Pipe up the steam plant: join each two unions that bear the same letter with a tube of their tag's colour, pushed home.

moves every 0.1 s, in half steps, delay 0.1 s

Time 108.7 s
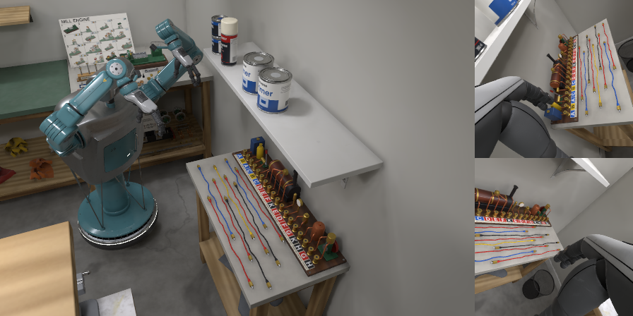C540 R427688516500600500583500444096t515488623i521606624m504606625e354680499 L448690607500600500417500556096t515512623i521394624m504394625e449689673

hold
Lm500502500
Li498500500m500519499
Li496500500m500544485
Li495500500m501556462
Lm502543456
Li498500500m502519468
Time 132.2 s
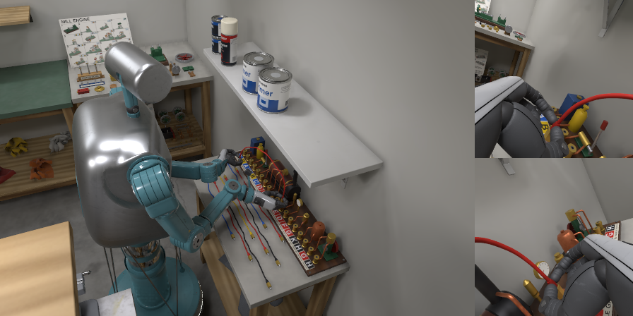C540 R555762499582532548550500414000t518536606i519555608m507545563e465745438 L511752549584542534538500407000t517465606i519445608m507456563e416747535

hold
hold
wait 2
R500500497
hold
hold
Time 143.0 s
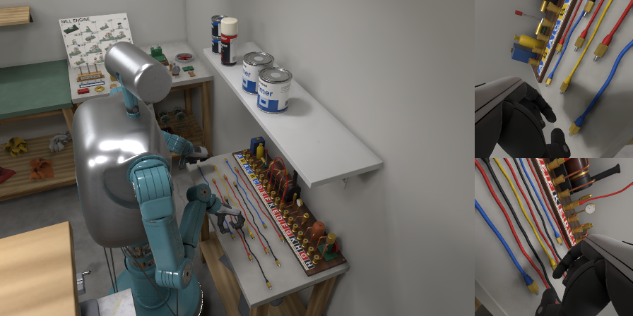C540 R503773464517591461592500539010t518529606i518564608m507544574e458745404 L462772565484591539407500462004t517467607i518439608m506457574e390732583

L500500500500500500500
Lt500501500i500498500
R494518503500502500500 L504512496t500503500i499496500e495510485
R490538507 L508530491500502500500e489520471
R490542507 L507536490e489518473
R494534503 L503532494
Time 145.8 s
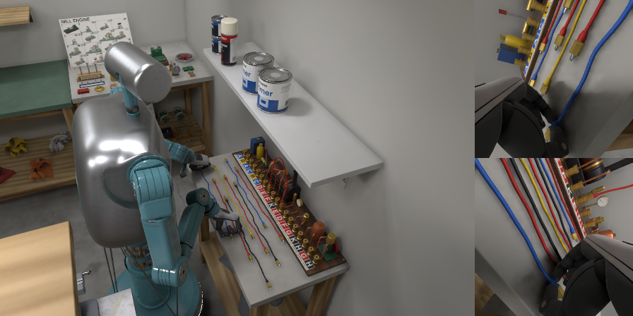C540 R501782466514591460594500533000t517536606i519556607m507544571e455746406 L463781563484591539407500463000t518465606i519443607m506457573e388735577

R506474503503500494500t501503499i501497499m500500497e493502504 L506474503503500494500t500497499i500503499m500500497
R510466504504500490500t501502499m500500497e480502506 L510468504504500490500t500498500i500502500m500500497
R514460505505500486500i500498499m500500497e485502505 L514462505505500486500m500500497
R519458507508500480500m500500497 L517458508509500481500m500500497
R520458508511500477500 L521456509511500477500t500497499i501503499m500500497
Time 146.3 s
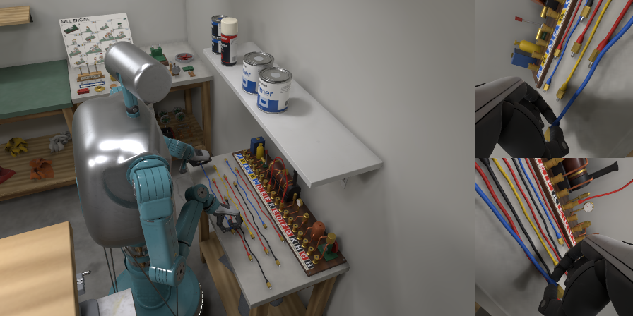C540 R504773467522590463594491533000t518535606i519556608m507544566e453746407 L466773564492590542408509463000t518464606i518443608m507457568e388734579

R523460508509500476500 L523460508509500476500
R520468508506500479500 L520468508509500479500
R513480507505500486500 L511482505507500487500i500503498m500499499
R506492503 L506492503
hold
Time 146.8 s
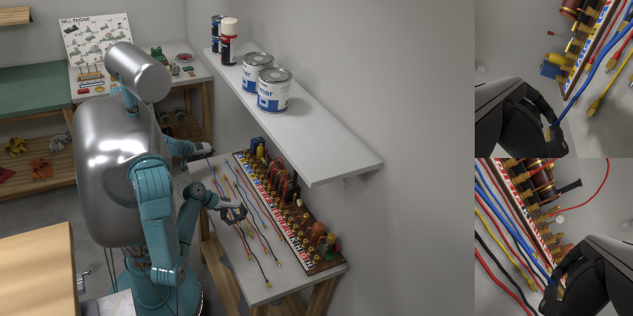C540 R509765469537588470591472532000t518535606i519556608m507544565e454746406 L471765566507587549411527464000t518464606i519443608m506456566e388734579

L500500500
hold
hold
hold
L499502499
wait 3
B500502500
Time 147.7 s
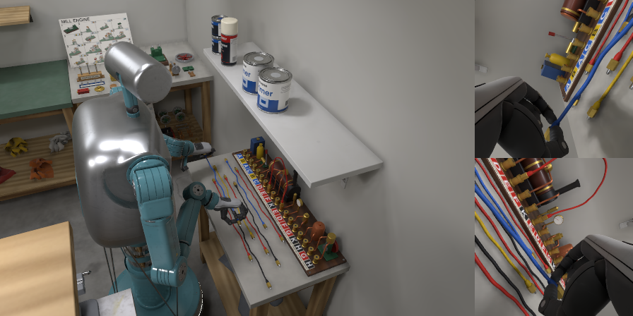C540 R509765469537588470591472532000t518535606i519556608m507544565e454746406 L471765566507587549411527464000t518464606i518443608m506456565e388734579

Rt500503499i501497499 B502512500
B504527500
L500502506 B505541501
L500502506499500499500 B506550501
B507553500
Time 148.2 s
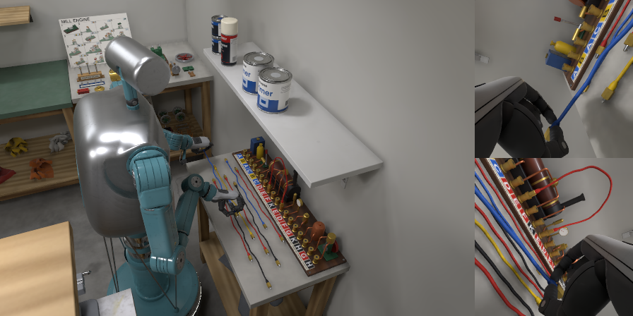C540 R505765486537588470591472532000t518535606i519556608m507544565e450746422 L467765582507587549411528464000t518464606i518443608m506456565e384734595

B507549500
B506540501
B504527501
B501511500
hold
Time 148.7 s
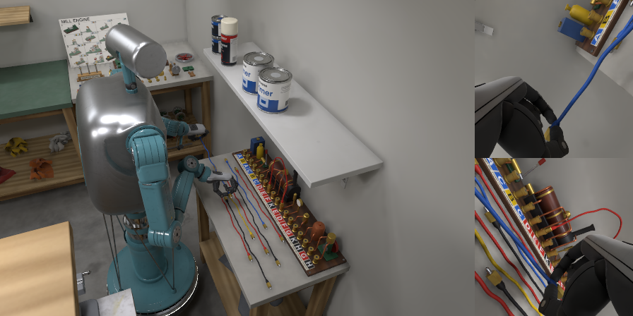C540 R500765505537588469591472532000t518535606i519556608m507544565e445746441 L462765601507587548411528464000t518464606i518443608m506456565e379734614

hold
hold
hold
hold
hold
